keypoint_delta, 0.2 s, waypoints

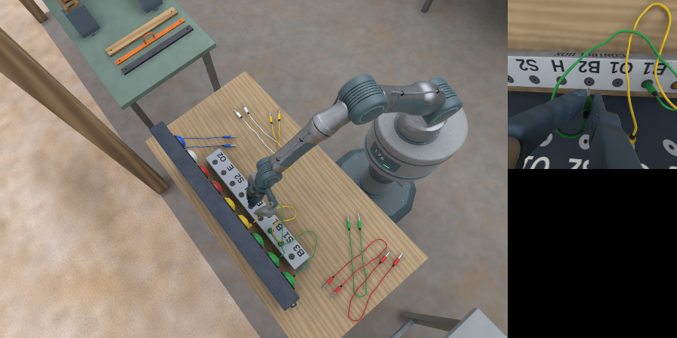R -122 1261 339, -31 93 -18, 39 -5 -92, 11. Base. Camera 1382, -9 93 36, 100 9 0

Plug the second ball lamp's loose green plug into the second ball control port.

R500503501504499488495499508
